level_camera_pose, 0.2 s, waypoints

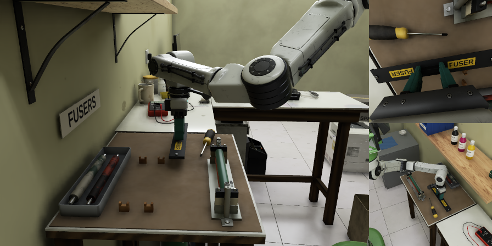R -15 337 941, 0 100 1, -4 1 -100, 43. Base. Camera 398, 0 31 95, 100 0 0
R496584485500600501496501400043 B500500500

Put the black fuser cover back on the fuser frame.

R498577477500600501496501400033
